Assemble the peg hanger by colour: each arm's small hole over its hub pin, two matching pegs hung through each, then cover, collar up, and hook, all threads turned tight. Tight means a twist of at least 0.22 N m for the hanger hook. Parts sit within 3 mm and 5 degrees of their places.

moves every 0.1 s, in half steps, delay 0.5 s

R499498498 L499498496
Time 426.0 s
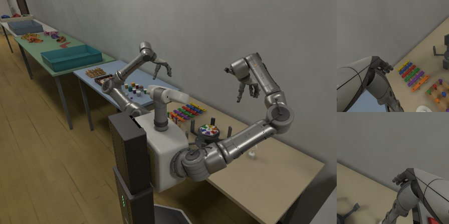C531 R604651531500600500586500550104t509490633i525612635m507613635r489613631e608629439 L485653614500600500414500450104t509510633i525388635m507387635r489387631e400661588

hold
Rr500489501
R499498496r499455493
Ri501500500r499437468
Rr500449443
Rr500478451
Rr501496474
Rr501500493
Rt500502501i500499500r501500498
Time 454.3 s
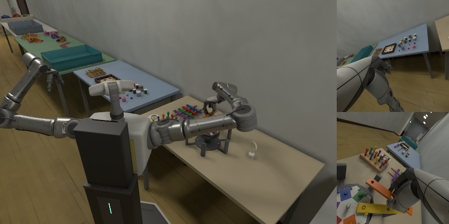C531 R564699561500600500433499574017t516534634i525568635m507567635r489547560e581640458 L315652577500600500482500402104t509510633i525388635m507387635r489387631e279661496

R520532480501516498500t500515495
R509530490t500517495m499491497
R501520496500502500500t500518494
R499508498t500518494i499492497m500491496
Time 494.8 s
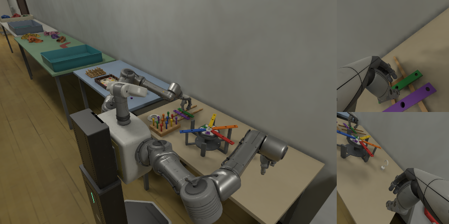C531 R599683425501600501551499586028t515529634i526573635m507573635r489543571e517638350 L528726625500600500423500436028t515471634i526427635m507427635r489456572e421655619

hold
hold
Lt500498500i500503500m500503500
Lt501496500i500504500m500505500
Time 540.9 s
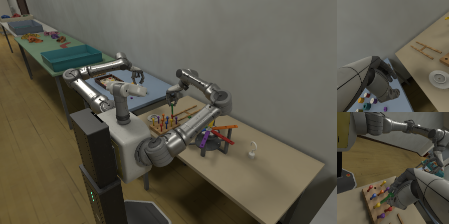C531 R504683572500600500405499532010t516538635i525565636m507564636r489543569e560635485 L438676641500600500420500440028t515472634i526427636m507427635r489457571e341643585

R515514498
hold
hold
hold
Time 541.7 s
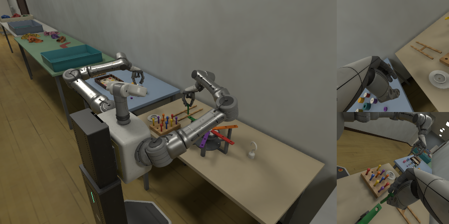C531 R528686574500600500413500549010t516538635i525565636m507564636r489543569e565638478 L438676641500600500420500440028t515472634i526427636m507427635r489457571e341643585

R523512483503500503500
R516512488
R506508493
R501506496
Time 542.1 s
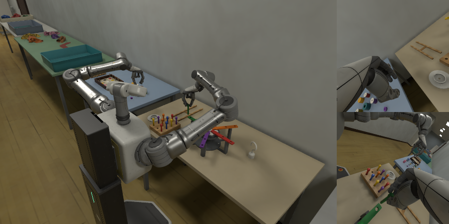C531 R528686574500600500413500549010t516538635i525565636m507564636r489543569e565638478 L438676641500600500420500440028t515472634i526427636m507427635r489457571e341643585

R499504498
R499506498
R499514496502500501500
R501520496e501508502
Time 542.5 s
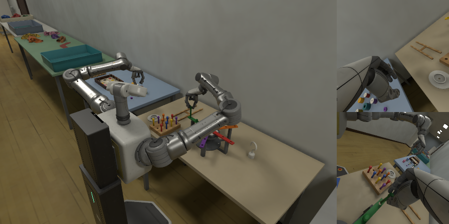C531 R533689571498600502413498550010t516538635i525565636m507564636r489543569e568641475 L438676641500600500420500440028t515472634i526427636m507427635r489457571e341643585

R501530498e501510504
R499538498
R499544498
R499542496
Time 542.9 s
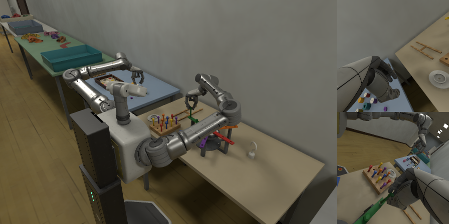C531 R533691571498600502413498550010t516538635i525565636m507564636r489543569e568642475 L438676641500600500420500440028t515472634i526427636m507427635r489457571e341643585

R499532496
R499522498
R499512498
R499504498
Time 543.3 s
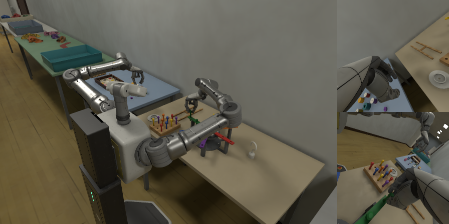C531 R533698571498600502413497550010t516538635i525565636m507564636r489543569e569644474 L438676641500600500420500440028t515472634i526427636m507427635r489457571e341643585

R501500496
hold
hold
hold
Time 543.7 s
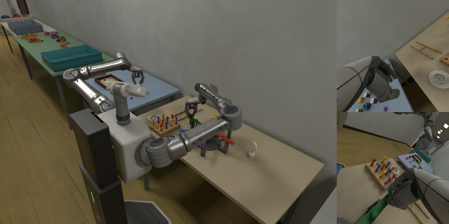C531 R533705571498600502413497550010t516538635i525565636m507564636r489543569e570649475 L438676641500600500420500440028t515472634i526427636m507427635r489457571e341643585

R499500498t500501500i500499500m500499500
Rt500501500i500499500m500499500
R499500498t500499500i500501500m500501500
R501498498
R501490498t500499500i500502500m500502500
R499480498t500498500i500502500e495486505
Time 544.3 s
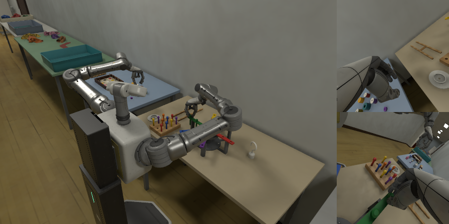C531 R533706571498600502413497550011t516538635i525565636m507564636r489543569e570649474 L438676641500600500420500440028t515472634i526427636m507427635r489457571e341643585

R495466497500498500500t499495500i500505500m500505500
R487462494500496500500t499493499i500507499m500507499r500500501
R469474494500490500500t499491499i500509499m500509499r500500502
R446488492500484500500i500506500r500500502
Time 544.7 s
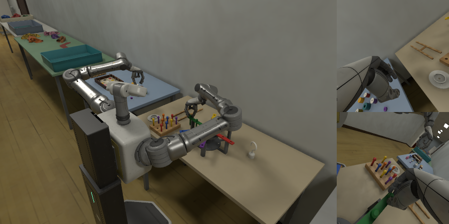C531 R533706571498600502413497550013t516536635i525566636m507565636r489543569e570649475 L438676641500600500420500440028t515472634i526427636m507427635r489457571e341643585

R426496491498478499500i501502500e483494531
R410498488499474498500r500500501e478490537
R400498488499472498500e474496543
R400500488498472499500i500499500e473502547
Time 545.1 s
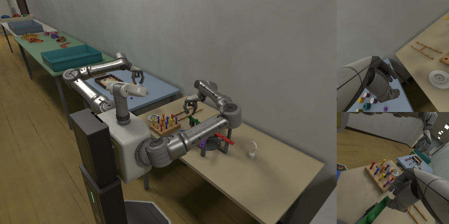C531 R531699571498600502412497548025t515531635i525573635m507571636r489543569e569646475 L438676641500600500420500440028t515472634i526427636m507427635r489457571e341643585

R408506488500474500500e473506547
R420516489500476500500e474510543
R442532491500482500500
R467544493500490500500
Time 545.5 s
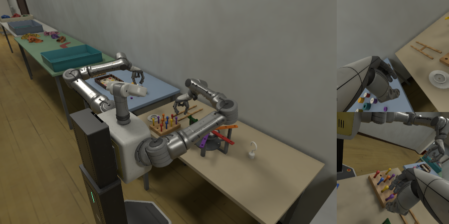C531 R513699569499600501405499531034t514526634i526576635m507576635r489543571e566644480 L438676641500600500420500440028t515472634i526427636m507427635r489457571e341643585

R485540496
R495526497
R499512496
hold
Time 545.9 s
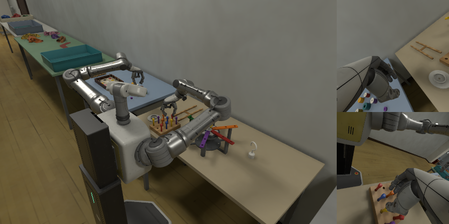C531 R494702567500600500401500513034t514525634i526576635m507576635r489543571e560644489 L438676641500600500420500440028t515472634i526427636m507427635r489457571e341643585

R501498498500498500500
R501498498
hold
R499500498t500502500i500499500m500498500
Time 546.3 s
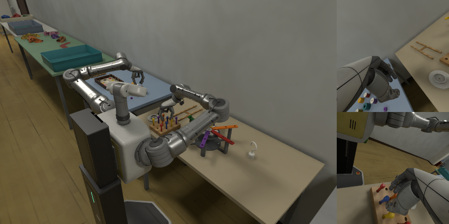C531 R491709567500600500400500510034t514525634i526575635m507576635r489543571e559649493 L438676641500600500420500440028t515472634i526427636m507427635r489457571e341643585

R499510496t501505500i500495500m500494500
R499522496t501508500i500492500m500491500e498510506
R499528498t502510500i500490500m500490500e498512506
R499524498t501504500i500495500m500494500e498512506
R501514498t501504500i500495500m500496500
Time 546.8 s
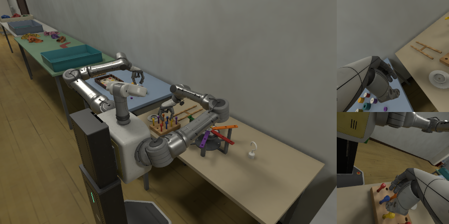C531 R491709567500600500400500509034t514525634i526575635m507576635r489543571e559649493 L438676641500600500420500440028t515472634i526427636m507427635r489457571e341643585

Rt500501500i500499500
Rt500505499i499497499m500497499r500500498
R499498496r500500497
Rt500502500i499499500
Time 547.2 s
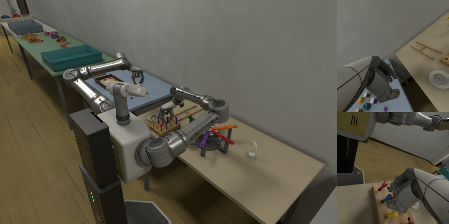C531 R491714567500600500400500509018t516533634i526568635m507567636r489543571e559651493 L438676641500600500420500440028t515472634i526427636m507427635r489457571e341643585

Ri499499500m500498500
Rt500501501
hold
Rt500503500i500499500
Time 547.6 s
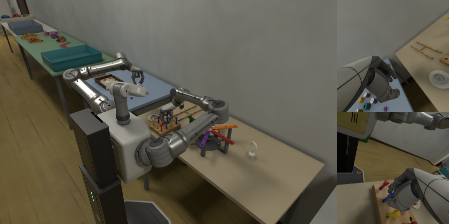C531 R491716567500600500400500509011t516536634i526564635m507563636r489543571e559652493 L438676641500600500420500440028t515472634i526427636m507427635r489457571e341643585

Rt501505499m500498499
hold
hold
hold
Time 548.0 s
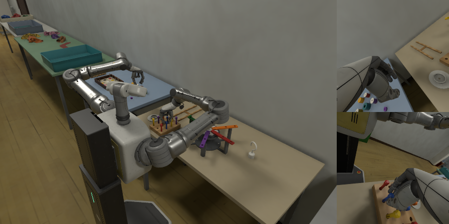C531 R491716567500600500400500509011t516536635i525564635m507562636r489543568e559652493 L438676641500600500420500440028t515472634i526427636m507427635r489457571e341643585

hold
R501488498
R501472498
R499450498
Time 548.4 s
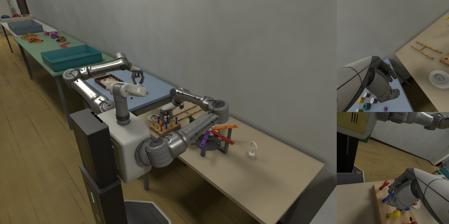C531 R491716567500600500400500509011t516536635i525564636m507562636r489543568e559652493 L438676641500600500420500440028t515472634i526427636m507427635r489457571e341643585

R499428496
R502410494500502500500e492452492
R506398491500504500500e490444489
R520408480500508500500e503454472
R537426469500514500500e517462453
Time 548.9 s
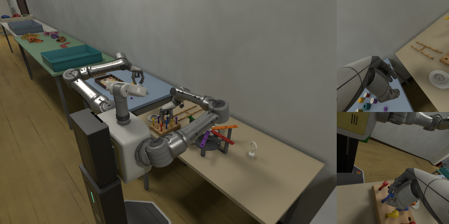C531 R491713567500600500400500509011t516536635i525564636m507562636r489543568e559651493 L438676641500600500420500440028t515472634i526427636m507427635r489457571e341643585

R560452452500522500500e534472428
R575476437499530502500e544480406
R583490431499534502500e542488395
R583496431500532500500e537494394
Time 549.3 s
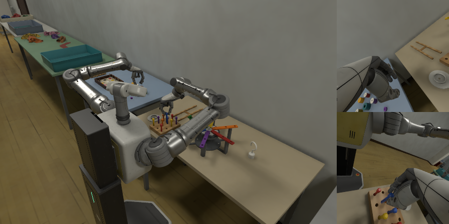C531 R492695566500600500401500511011t516536635i525564636m507562636r489543568e558641490 L438676641500600500420500440028t515472634i526427636m507427635r489457571e341643585

R580500432498532499500e527494398
R577500438498532499500e520494402
R564500447500526500500e513498421
R551502458498518499500e508500440
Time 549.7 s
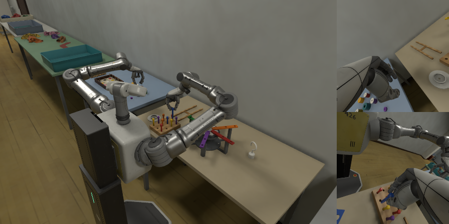C531 R504684557500600501404500527011t516536635i525564636m507562636r489543568e566634474 L438676641500600500420500440028t515472634i526427636m507427635r489457571e341643585

R530508475498512499500
R511512489
R503510495
hold
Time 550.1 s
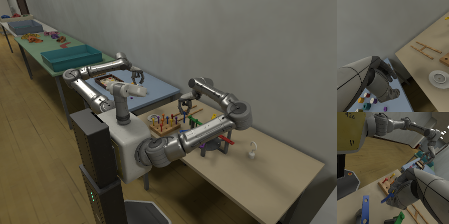C531 R522683543500600501413499550011t516536635i525564636m507562636r489543568e572632450 L438676641500600500420500440028t515472634i526427636m507427635r489457571e341643585

hold
hold
R505504489
R510510480
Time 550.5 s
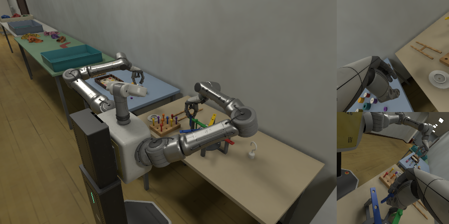C531 R529685537499600500419500558011t516536635i525564636m507562636r489543568e574632441 L438676641500600500420500440028t515472634i526427636m507427635r489457571e341643585

R510512480
R506510487
R502508494
R499506498 L499498498
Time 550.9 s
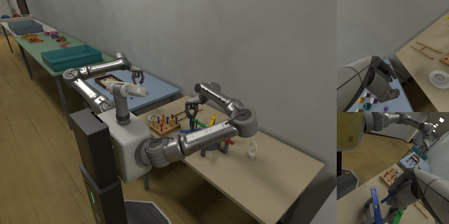C531 R530686537500600500419500558011t516536635i525564636m507562636r489543568e574633440 L438676641500600500420500440028t515472634i526427636m507427635r489457571e341643585

R499506498
R499508496
R499512496
R501520498
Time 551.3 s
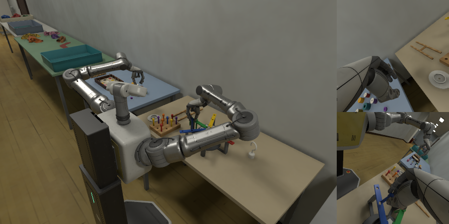C531 R531688534500600500419500558011t516536635i525564636m507562636r489543568e574634437 L438676641500600500420500440028t515472634i526427636m507427635r489457571e341643585

R501530498
R499540498e505514503
R499544496e505516503
R499542496e505518503
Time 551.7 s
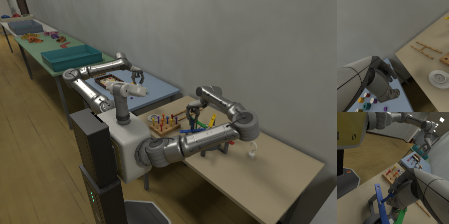C531 R531690534500600500419500558011t516536635i525564636m507562636r489543568e575635437 L438676641500600500420500440028t515472634i526427636m507427635r489457571e341643585

R501532498e505514505
R501522498
R499512498
R499508496
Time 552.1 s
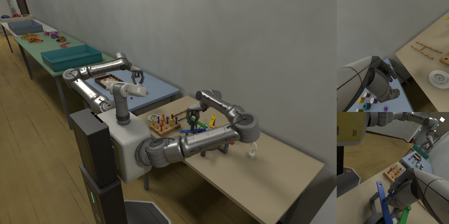C531 R531697534500600500419500558011t516536635i525564636m507562636r489543568e576638438 L438676641500600500420500440028t515472634i526427636m507427635r489457571e341643585

hold
hold
R501498498
hold
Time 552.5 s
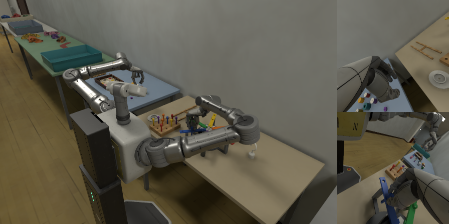C531 R531705534500600500419500558011t516536635i525564636m507562636r489543568e577641439 L438676641500600500420500440028t515472634i526427636m507427635r489457571e341643585

Rt500502499i500499500m500498499
R499500498t500501500m500499500
Rt500499500i500501500m500501500
hold
Rt500499500i500502500m500501500
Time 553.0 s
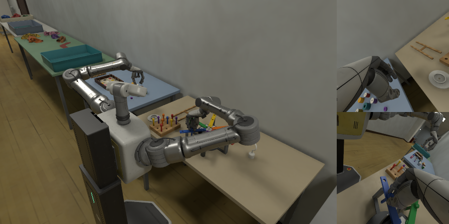C531 R531706534500600500419500558011t516536635i525564636m507562636r489543568e577641438 L438676641500600500420500440028t515472634i526427636m507427635r489457571e341643585

R501490496t500499500m500501500
R501480498t500497500i500503500m500503500
R496468501t499495500i500506500m500507500r500500501
R492462506502498501500t499493499i500508500m500509500r500500502
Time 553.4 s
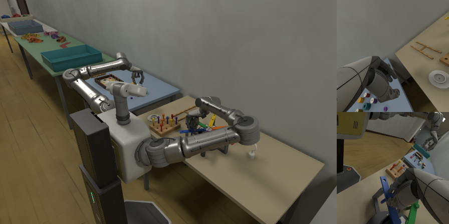C531 R531706534500600500419500558012t516535636i525564636m507563636r489543568e577641439 L438676641500600500420500440028t515472634i526427636m507427635r489457571e341643585

R482472520500492500500t499493499i500509500m500509500r500500502
R469488537500488500500i500505499m500506499r500500502e495498559
R456496557500482500500i500501499e490500582
R445498568500478500500e486508600
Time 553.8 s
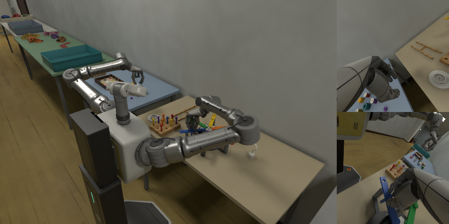C531 R532704534500600500419500558016t516534635i525567636m507565636r489543568e577641438 L438676641500600500420500440028t515472634i526427636m507427635r489457571e341643585

R439498573500478500500e480514606
R439500575502476501500e471514608
R439498575502476501500
R437498574502476499500
